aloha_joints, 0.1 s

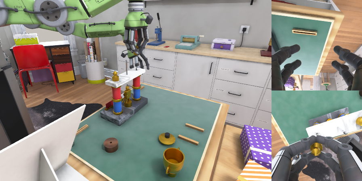R joints -15 38 38 39 66 -154 -137, 633 -52 274, 0 0 -100, -79 -61 -1, 0, tips 19 -7 146, 18 5 146, -18 5 146, -18 -7 146. L joints 1 5 60 28 37 -84 -97, 669 151 113, 38 -20 -90, 48 88 0, 68, tips 18 42 146, 18 -42 146, -18 -42 147, -18 42 146. Torso joints 816. Base. Camera 621 -734 424, 1 90 -45, 100 -2 -1
[0.010, 0.092, 1.053, 0.480, 0.643, -1.459, -1.691, 0.54, 0.018, 0.042, 0.146, 0.018, -0.042, 0.146, -0.018, -0.042, 0.147, -0.018, 0.042, 0.146, -0.258, 0.670, 0.659, 0.688, 1.144, -2.690, -2.396, 0.00, 0.019, -0.007, 0.146, 0.018, 0.005, 0.146, -0.018, 0.005, 0.146, -0.018, -0.007, 0.146, 0.816, 0.000, 0.000, 0.000]

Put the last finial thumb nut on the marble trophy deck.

[0.009, 0.089, 1.077, 0.437, 0.634, -1.432, -1.706, 0.54, 0.018, 0.042, 0.146, 0.018, -0.042, 0.146, -0.018, -0.042, 0.147, -0.018, 0.042, 0.147, -0.254, 0.644, 0.623, 0.745, 1.117, -2.651, -2.430, 0.00, 0.018, 0.000, 0.143, 0.018, -0.008, 0.140, -0.018, -0.007, 0.140, -0.018, 0.006, 0.140, 0.819, 0.000, 0.000, 0.000]
